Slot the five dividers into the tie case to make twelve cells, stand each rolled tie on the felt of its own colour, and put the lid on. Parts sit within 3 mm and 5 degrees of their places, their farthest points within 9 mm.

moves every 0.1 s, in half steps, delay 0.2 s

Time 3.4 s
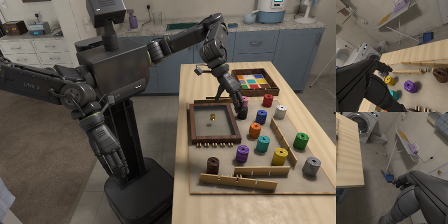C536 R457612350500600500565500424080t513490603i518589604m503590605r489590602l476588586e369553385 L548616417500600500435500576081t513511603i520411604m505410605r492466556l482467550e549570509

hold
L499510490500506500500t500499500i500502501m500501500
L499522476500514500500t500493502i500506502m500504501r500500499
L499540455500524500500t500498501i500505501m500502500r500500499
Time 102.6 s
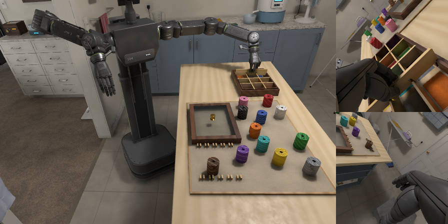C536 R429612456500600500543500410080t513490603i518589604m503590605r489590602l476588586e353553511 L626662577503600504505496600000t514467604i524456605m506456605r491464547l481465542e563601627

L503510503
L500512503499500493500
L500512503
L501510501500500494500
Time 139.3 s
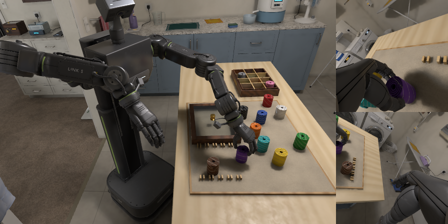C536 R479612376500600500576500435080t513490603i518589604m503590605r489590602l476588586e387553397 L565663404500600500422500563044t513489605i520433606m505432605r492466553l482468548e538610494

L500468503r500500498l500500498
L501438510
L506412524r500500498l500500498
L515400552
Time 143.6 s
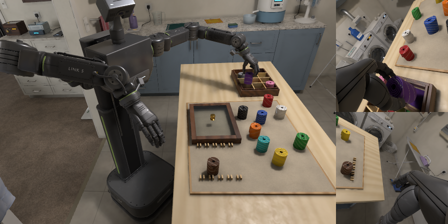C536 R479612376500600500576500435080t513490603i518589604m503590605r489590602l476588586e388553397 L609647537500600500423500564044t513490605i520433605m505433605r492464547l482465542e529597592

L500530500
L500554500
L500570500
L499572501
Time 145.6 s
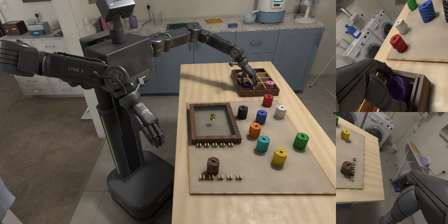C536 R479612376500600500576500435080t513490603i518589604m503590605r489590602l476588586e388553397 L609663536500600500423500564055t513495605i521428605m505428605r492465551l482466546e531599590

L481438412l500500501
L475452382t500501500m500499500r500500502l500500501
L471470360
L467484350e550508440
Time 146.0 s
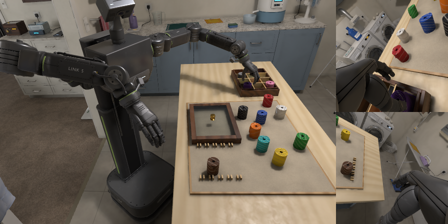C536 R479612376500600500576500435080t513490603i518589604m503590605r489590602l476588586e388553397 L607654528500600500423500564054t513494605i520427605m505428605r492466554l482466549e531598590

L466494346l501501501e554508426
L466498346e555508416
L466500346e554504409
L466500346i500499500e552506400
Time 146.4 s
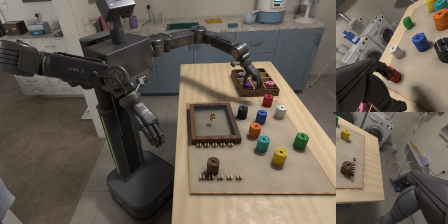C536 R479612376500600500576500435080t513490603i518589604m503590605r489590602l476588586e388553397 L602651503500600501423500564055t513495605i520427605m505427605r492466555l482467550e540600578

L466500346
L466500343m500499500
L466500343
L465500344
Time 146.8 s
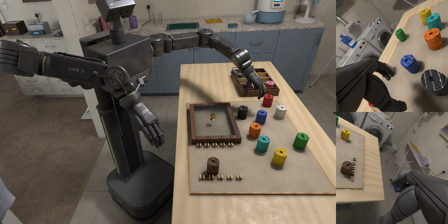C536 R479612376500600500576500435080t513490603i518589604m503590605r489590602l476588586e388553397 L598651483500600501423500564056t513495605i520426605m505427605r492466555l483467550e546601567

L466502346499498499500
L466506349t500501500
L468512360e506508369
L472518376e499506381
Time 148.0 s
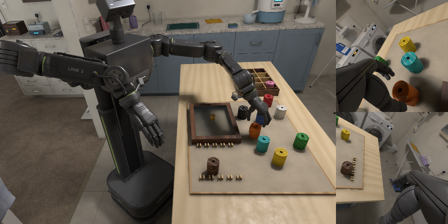C536 R479612376500600500576500435080t513490603i518589604m503590605r489590602l476588586e387553397 L589656438500600500422500563057t513496605i520426605m505426605r492466555l483467550e551605526

L501522501
L501532501
L500536503t500498500i500503500m500503500
L500534503t500495500i500505500m500505500
L500528503
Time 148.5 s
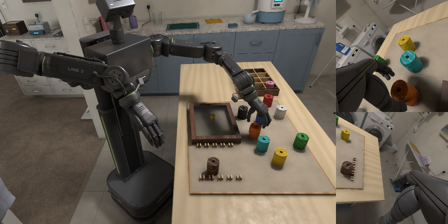C536 R479612376500600500576500435080t513490603i518589604m503590605r489590602l476588586e387553397 L589658438500600500422500563057t513496605i520426605m505426605r492466555l483467550e551606526

L499518501t500496500i500505500m500505500
Lt500496500i500505500m500505500
L499506501t500496500i500505500m500505500
Lt500498500i500501500m500501500
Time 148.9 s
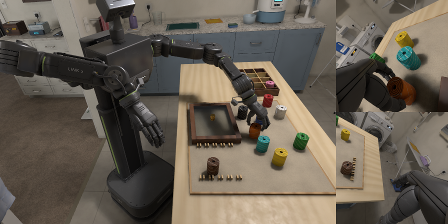C536 R479612376500600500576500435080t513490603i518589604m503590605r489590602l476588586e387553397 L589663438500600500422500563047t513491605i520432605m505432606r492466555l483467550e551609525

Lt500493500i500502500m500502499r500500499l500500499
Lt501488499i500504500m500504499r500500497l500500498
Lt501487499i500505500m500505499
Lt501487498i500507499m500506499l501500498
L499500501m500507499r500500498l501500498
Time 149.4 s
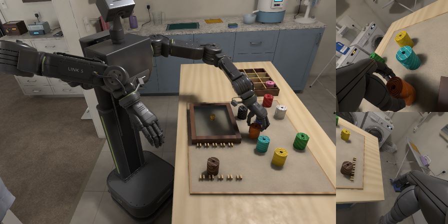C536 R479612376500600500576500435080t513490603i518589604m503590605r489590602l476588586e387553397 L589663438500600500422500563044t513490605i520433606m505433605r492466553l482467548e551609525

L499488501i499507499r500500498
L498468504r500500498l500500498
L500438511
L502414523m500506499r500500498l500500498
L505402550e509452551
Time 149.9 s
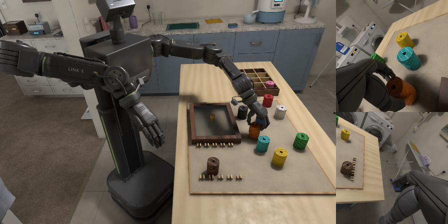C536 R479612376500600500576500435080t513490603i518589604m503590605r489590602l476588586e387553397 L589661438500600500422500563044t513490604i520433605m505433605r492466551l483467546e551608526

L510404581e508450580
L514422612r499499498l500499499
L516448635
L519472649
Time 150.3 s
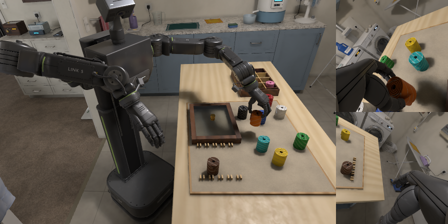C536 R479612376500600500576500435080t513490603i518589604m503590605r489590602l476588586e387553397 L591645448501600500422501563044t513490604i520433605m505433605r492466549l482467544e552601536

L520488654
L520496656r500499499l500499499
L520500656
L520502656
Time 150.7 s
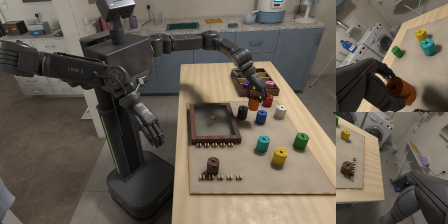C536 R479612376500600500576500435080t513490603i518589604m503590605r489590602l476588586e387553397 L594642470501600500422501563044t513490604i520433605m505433605r492466548l482466543e550599556

L520500656
L518502658
L520500656
L520500656
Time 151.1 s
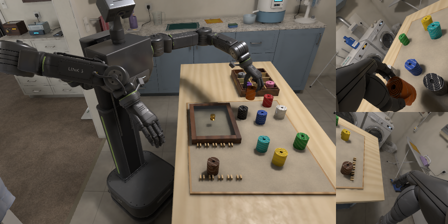C536 R479612376500600500576500435080t513490603i518589604m503590605r489590602l476588586e387553397 L597642490501600500422501563044t513490604i520433605m505433605r492465547l482465543e545599570

L520500656
L518502655
L518500655
L518500655
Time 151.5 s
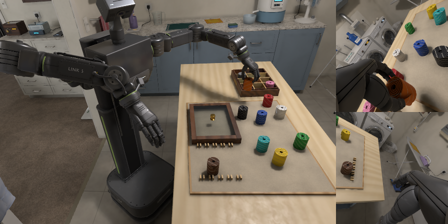C536 R479612376500600500576500435080t513490603i518589604m503590605r489590602l476588586e387553397 L600642516500600500422500563044t513490604i520433605m505433605r492465547l482465543e533598588

L521500655
L520500654
Re499500499 L520500654e456498535
L518500655e464502528
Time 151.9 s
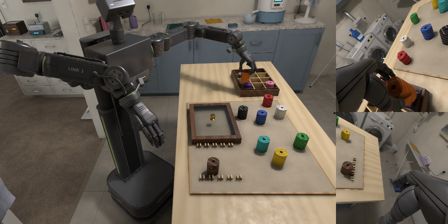C536 R479612376500600500576500435080t513490603i518589604m503590605r489590602l476588586e387553397 L603642537500600500422500563044t513490604i520433605m505433605r492465547l482465543e526596595

L518500655
L518504655
L518506652
L516510641
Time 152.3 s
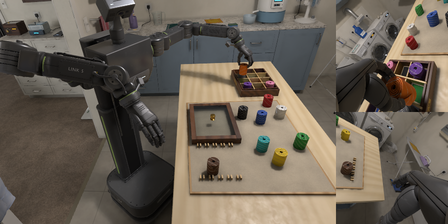C536 R479612376500600500576500435080t513490603i518589604m503590605r489590602l476588586e387553397 L607642563500600500422500563044t513490604i520433605m505433605r492465547l482465543e519596600

L515516622
L511524591
L506528560
L502524531
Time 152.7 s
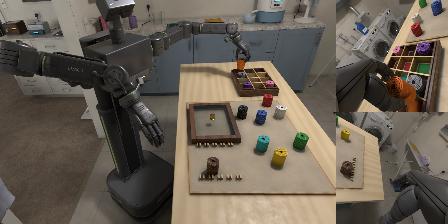C536 R479612376500600500576500435080t513490603i518589604m503590605r489590602l476588586e387553397 L610644582500600499422501563044t513490604i520433605m505433605r492465547l482465543e519597600

L499514514
hold
hold
hold
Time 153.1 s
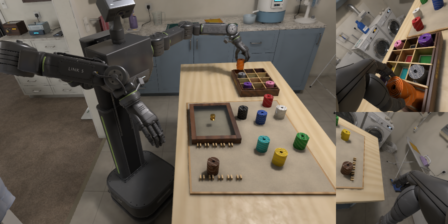C536 R479612376500600500576500435080t513490603i518589604m503590605r489590602l476588586e387553397 L610646586500600500422500563044t513490604i520433605m505433605r492465547l482465543e520597599

L500514500
L500530497
L500552497
L499568499
L499572501
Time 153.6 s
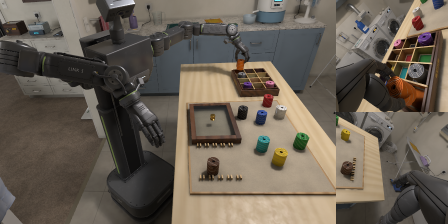C536 R479612376500600500576500435080t513490603i518589604m503590605r489590602l476588586e387553397 L610648586500600500422500563044t513490604i520433605m505433605r492465547l482465543e520597599

L499568501
L499554501
L499540501t500490499i500505500m500505499r500499500
L499526501t500497500i500502500m500502500
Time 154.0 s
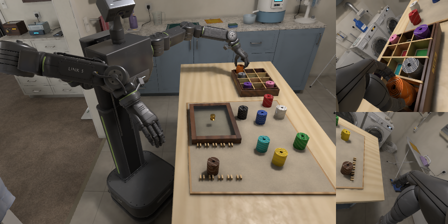C536 R479612376500600500576500435080t513490603i518589604m503590605r489590602l476588586e387553397 L610659586500600500422500563044t513490604i520433605m505433605r492465547l482465543e523598598

L499516501t500501500i500499500m500499500r500501500
L497508500500502500500t500501500i500499500m500499500r500501500
Lt500501500i500498500m500498500
Lt500502500i500497500m500497500
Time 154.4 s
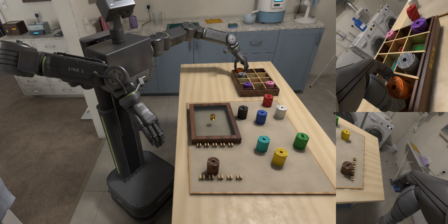C536 R479612376500600500576500435080t513490603i518589604m503590605r489590602l476588586e387553397 L611663586500600500422500563047t513492604i520432605m505433606r492465547l482465543e523599597

Lt500504500i500496500m500496500
Lt500503500m500496500r500500501l500500501
Lt500501500r500500503l501502502
L500498500r500499504l500502504
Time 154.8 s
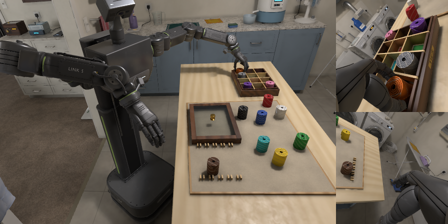C536 R479612376500600500576500435080t513490603i518589604m503590605r489590602l476588586e387553397 L610663586500600500423500564053t513494604i520429605m505429606r492465547l482465543e524599597

L499484499r500501505l500501503
L496468493r500501503l500500502
L488446473500502500500r500500502l500500501
L476434448500506500500r500500502l500500501
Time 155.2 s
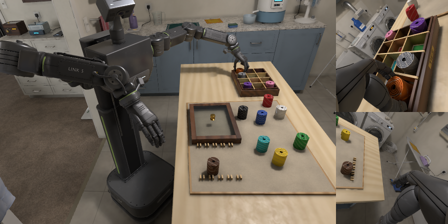C536 R479612376500600500576500435080t513490603i518589604m503590605r489590602l476588586e387553397 L610662586500600500423500564054t513495604i520428605m505427606r492466552l482467546e523598597

L464438414500512500500l500500501
L453452385500516500500i500499500r500500502l500500501e468492524
L446472365500518500500l500500501e475496517
L440486356500518500500r500500501l501500502
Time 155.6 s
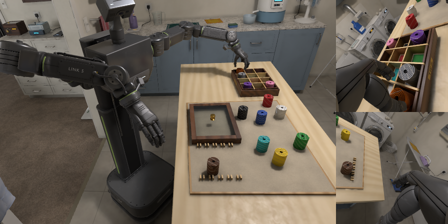C536 R479612376500600500576500435080t513490603i518589604m503590605r489590602l476588586e387553397 L607653578500600500425500566054t513495604i520428605m505427606r492466554l482467548e518597601

L439494352499520499500
L438500351497520500500
L438502348499520501500
L438502348499520501500
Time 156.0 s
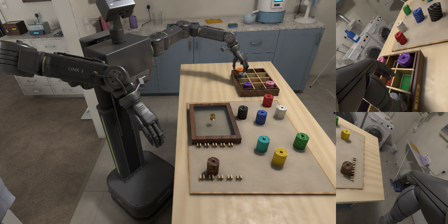C536 R479612376500600500576500435080t513490603i518589604m503590605r489590602l476588586e387553397 L599651557501600501432500573055t513495604i520427605m505427606r492466555l482467549e517596602

L438502348499520501500
L438502348499520501500
L436502349499520501500
L438500351499520501500
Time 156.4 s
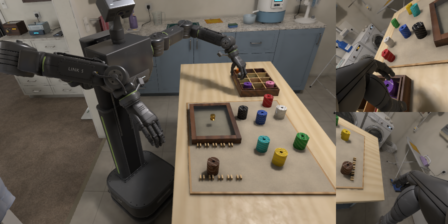C536 R479612376500600500576500435080t513490603i518589604m503590605r489590602l476588586e387553397 L591651537500600501438500579055t513495604i520427605m505427606r492466555l482467550e520596600

L438502351497520500500
L439500349497520500500m500499500
L439502349499520499500
L438502351500520500500e572514416
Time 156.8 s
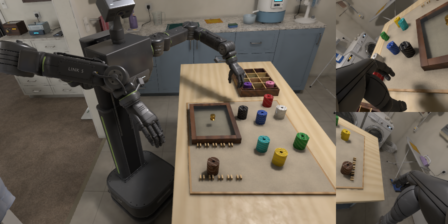C536 R479612376500600500576500435080t513490603i518589604m503590605r489590602l476588586e387553397 L581651511500600500448500585055t513495604i520427605m505427606r492466555l482467550e530598591

L439500352500520500500e569514406
L439500352500520500500t500501500i500499500e567508399
L439500352499520499500
L438500351499520499500
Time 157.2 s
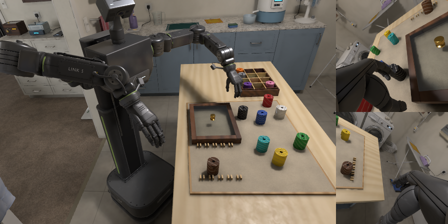C536 R479612376500600500576500435080t513490603i518589604m503590605r489590602l476588586e387553397 L573651491500600501456499590055t513495604i520427605m505426606r492466555l482467550e538600582

L438500351497520500500
L438500351497520500500
L439502352499520501500
L439502352500520500500e526504358
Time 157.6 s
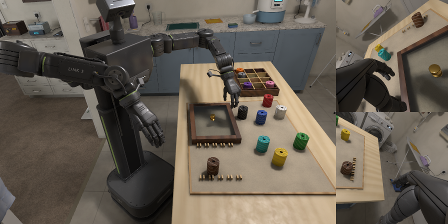C536 R479612376500600500576500435080t513490603i518589604m503590605r489590602l476588586e387553397 L564651469500600501465499594056t513495604i520426605m505426606r492466555l482467550e547601564

L438500351499520499500
L438500351499518499500m500499500
L439500352499518499500
L439500352499518499500
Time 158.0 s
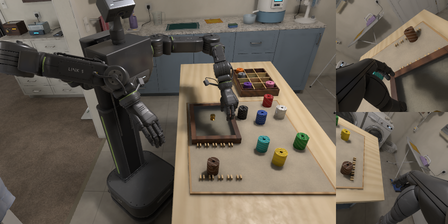C536 R479612376500600500576500435080t513490603i518589604m503590605r489590602l476588586e387554397 L554651443500600501477499597056t513495604i520426605m505426606r492466555l482467550e552603538

L439502352497520500500
L439502352497520500500e460502349
L439502352497518500500
L440504353499516499500i500499500
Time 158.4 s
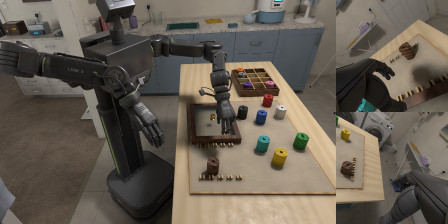C536 R479612376500600500576500435080t513490603i518589604m503590605r489590602l476588586e387554397 L545651421500600501486499599057t513495604i520426605m505426606r492466555l482467550e549604515

L446510365499516499500
L452518381499516499500
L465524412497516500500
L477530443497514500500
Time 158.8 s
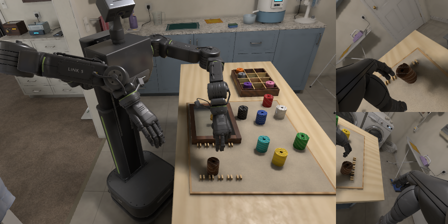C536 R479612376500600500576500434080t513490603i518589604m503590605r489590602l476588586e387553397 L536652399500600501495499600057t513495604i520425605m505426606r492466555l482467550e539605494

L490524471
L495516488
hold
hold
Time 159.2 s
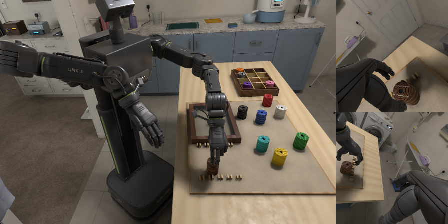C536 R479612376500600500576500435080t513490603i518589604m503590605r489590602l476588586e387553397 L533655389500600501502499600057t513495604i520425605m505426606r492466555l482467550e533608486

hold
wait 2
L501500504
L503500506
hold
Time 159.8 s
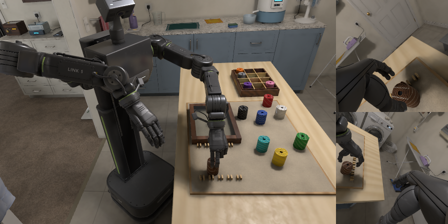C536 R479612376500600500576500435080t513490603i518589604m503590605r489590602l476588586e387553397 L532656389500600500503500600057t513495604i520425605m505426606r492466555l482467550e533608486

hold
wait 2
L501512504
L504522507
L504532507
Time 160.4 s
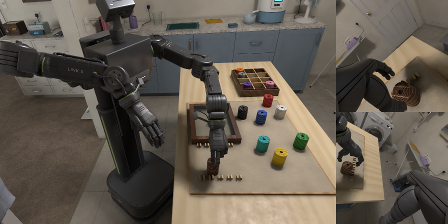C536 R479612376500600500576500435080t513490603i518589604m503590605r489590602l476588586e387553397 L533656389500600500503500600057t513495604i520425605m505426606r492466555l482467550e533608487

L503536506t500497500i500502500m500503500
L501534504t500494500i500505500m500505500
L500530503
Lt500495500i500505500m500505500
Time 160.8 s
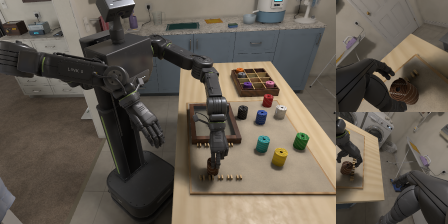C536 R479612376500600500576500435080t513490603i518589604m503590605r489590602l476588586e387553397 L533659390500600500503500600057t513495604i520426605m505426606r492466555l482467550e533610487

Lt500495500i500505500m500505500
Lt500501500i500505500m500505500
Lt500497500i500501500m500501499
Lt500492500i499502500m500503499r500500499l500500499
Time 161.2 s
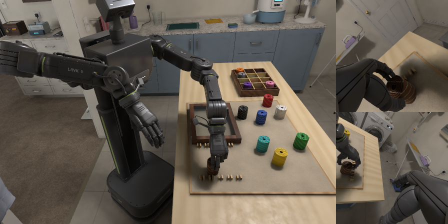C536 R479612376500600500576500435080t513490603i518589604m503590605r489590602l476588586e387553397 L533663390500600500503500600046t513490604i520431605m505432606r492466555l482467550e532612487

Lt501486499i499504500m500504499r500500497l500500498
Lm500505499
Li500507499m500507499l500500498
L500500503r500500498l500500498
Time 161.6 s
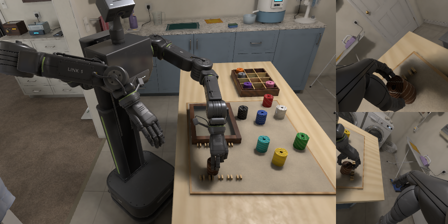C536 R479612376500600500576500435080t513490603i518589604m503590605r489590602l476588586e387553397 L533663390500600500503500600044t513489605i520431606m505432605r492466554l482467548e532612487

L500486503r500500498
L501466504t500487498r500500498l501499498e508474503
L505434512
L513408523500498500500r500500498l500499498
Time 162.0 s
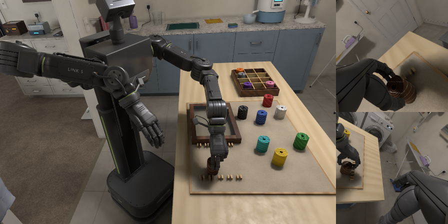C536 R479612376500600500576500435080t513490603i518589604m503590605r489590602l476588586e387553397 L534662390500600500503500600044t513489605i520432605m505433605r492466551l482467546e533611487

L531398551500490500500
L551402578500478500500
L568426606500468500500t501487499r499499498l500499499
L579452623500462500500e566464619
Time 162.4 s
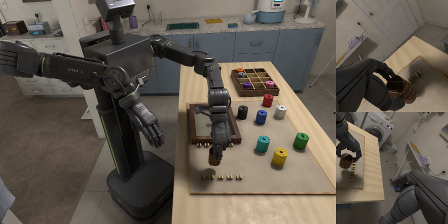C536 R479612376500600500576500435080t513490603i518589604m503590605r489590602l476588586e387553397 L536650393500600500500500600044t512489605i520432605m505432605r492466549l482466544e536605490

L586476633500460500500e560472630
L588490639501460501500
L588498639501460501500
L590500641501460501500t502487498i499506500r500499499
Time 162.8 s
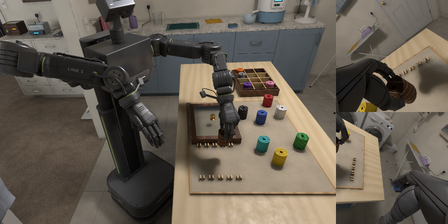C536 R479612376500600500576500435080t513490603i518589604m503590605r489590602l476588586e387554397 L550642413501600499479501598044t512489605i520432605m505433605r491465548l482465543e548599511

L590502641501460501500
L590502641500460500500e512496625
L591502639500460500500e505492620
L591502639500458500500
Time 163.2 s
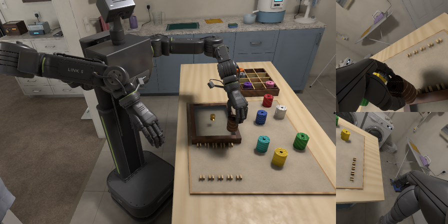C536 R479612376500600500576500435080t513490603i518589604m503590605r489590602l476588586e387554397 L561641431500600500462500592044t514489605i520432606m505432605r491464547l482465543e552599526

L590502638501460501500
L588502639501460501500
L588502639503460500500
L588502639501460499500
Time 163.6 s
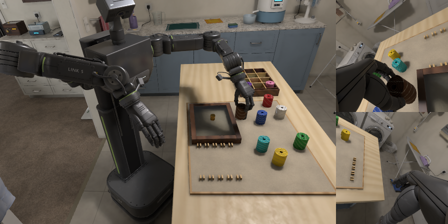C536 R479612376500600500576500435080t513490603i518589604m503590605r489590602l476588586e387554397 L577641454500600499441500581044t514489605i520432606m505432605r491464547l482465543e552598548

L587500638501460499500t499488498r500499500e477494584
L588500636500460500500e474492578
L588500636500460500500
L588502636500460500500
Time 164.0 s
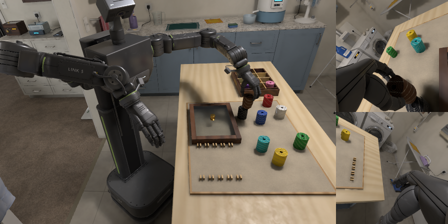C536 R479612376500600500576500435080t513490603i518589604m503590605r489590602l476588586e387554397 L589642472500600500428500569044t513489605i520432606m505432605r491464547l482465543e549598559

L590502638501460499500
L588500639501460499500
L588500639501460499500
L587500638501460499500
